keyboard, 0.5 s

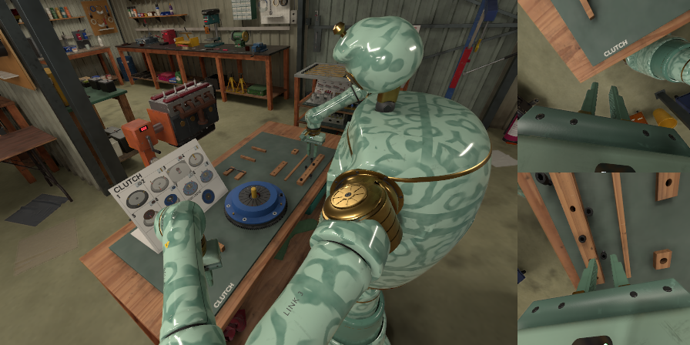R 231 684 1069, 1 100 0, -83 0 56, 25. L -172 542 307, 0 100 0, 98 0 22, 21. Base. Camera 750, -4 59 80, 100 7 0

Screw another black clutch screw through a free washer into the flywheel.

R> f21
